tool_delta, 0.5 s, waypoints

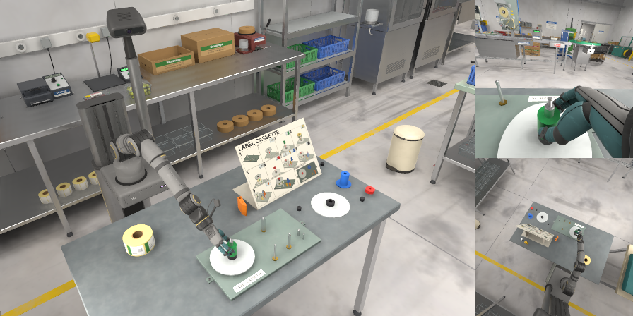R -67 984 897, 62 78 10, 16 1 -99, 31, tips 13 18 104, 18 61 105, 3 61 105. Base. Camera 1062, -2 55 83, 100 4 0

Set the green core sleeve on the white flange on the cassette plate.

R500500500499501500507t500496500i500504500m500503500 B500500500
